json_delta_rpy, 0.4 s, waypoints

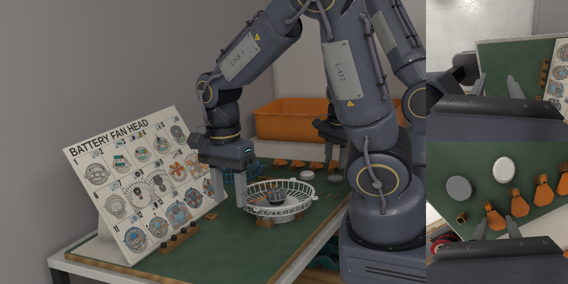R 377 -384 44, 16 -6 -99, 93 -32 17, 39. L 342 259 185, 0 0 -100, 99 -15 0, 47. Base. Camera -223 1109 590, 55 -79 -27, -83 -54 -11

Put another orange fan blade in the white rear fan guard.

{"right": {"position": {"x": 1.6, "y": 7.2, "z": 40.9}, "rotation": {"roll": -0.4, "pitch": -0.3, "yaw": 1.6}, "grip": 0.01}, "left": {"position": {"x": 0.0, "y": 0.1, "z": 0.0}}, "base": {"forward": 0.0, "left": -0.1, "turn_left": 0.0}}
